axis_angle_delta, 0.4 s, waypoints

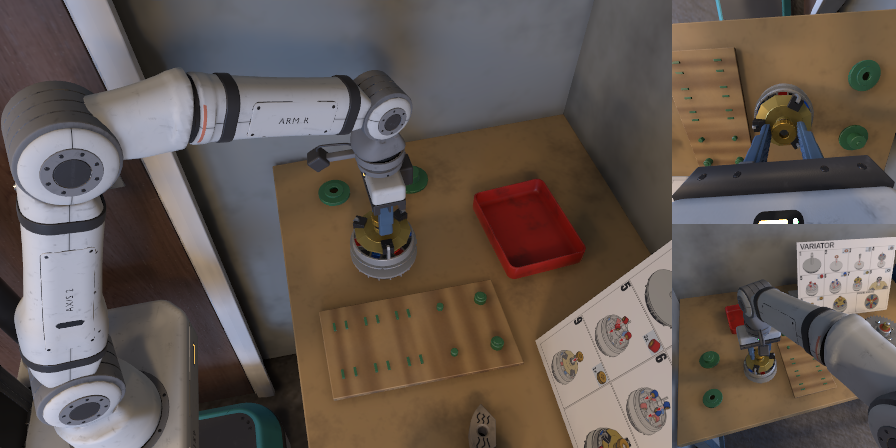R 536 159 112, 0 0 -100, -3 100 0, 36. Camera 435 -421 829, 3 63 -78, 98 -16 -9

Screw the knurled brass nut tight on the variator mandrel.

rotation: -0.03 0.02 -1.00 0.4; gripper: 0.0
